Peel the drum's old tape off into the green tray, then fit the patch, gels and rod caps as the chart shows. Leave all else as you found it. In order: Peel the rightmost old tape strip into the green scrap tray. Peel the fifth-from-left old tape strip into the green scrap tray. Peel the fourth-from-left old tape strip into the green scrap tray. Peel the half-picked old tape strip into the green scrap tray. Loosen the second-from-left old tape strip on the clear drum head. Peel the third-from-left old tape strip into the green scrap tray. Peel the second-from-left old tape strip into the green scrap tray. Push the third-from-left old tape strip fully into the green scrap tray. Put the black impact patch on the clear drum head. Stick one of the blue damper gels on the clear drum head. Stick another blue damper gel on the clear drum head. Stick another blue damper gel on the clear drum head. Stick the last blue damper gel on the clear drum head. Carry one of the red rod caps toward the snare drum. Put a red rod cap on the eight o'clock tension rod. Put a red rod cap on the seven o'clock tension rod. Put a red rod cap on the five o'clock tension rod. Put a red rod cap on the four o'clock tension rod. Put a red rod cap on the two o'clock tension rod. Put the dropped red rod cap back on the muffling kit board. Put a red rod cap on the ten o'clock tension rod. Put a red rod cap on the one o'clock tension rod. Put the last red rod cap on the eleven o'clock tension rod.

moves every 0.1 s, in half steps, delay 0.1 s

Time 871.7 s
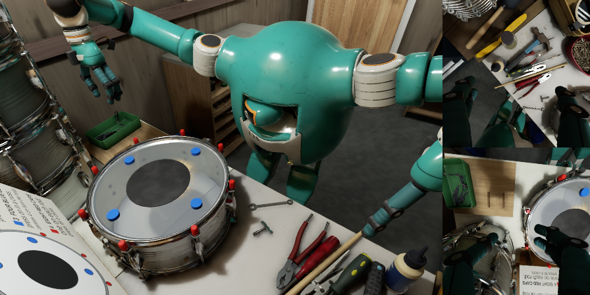C540 R414581408501600500586500448060t500461646i512538646m488538646e418546479 L570593308500600499402500482126t500575646i512426646m488426646e641548329

done
